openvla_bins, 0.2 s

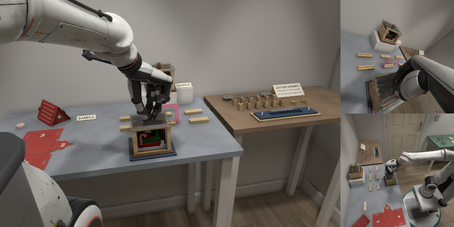R -71 0 746, 3 89 45, 55 -39 74, 7, tips 21 52 176, 34 80 178, 9 81 178, -15 61 79, -31 59 72. Base. Camera 450, -2 -90 -43

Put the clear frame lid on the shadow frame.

128 129 129 128 128 128 0 127 123 130 128 131 129 128 130 129 128 128 128 128 128 128 128 128 128
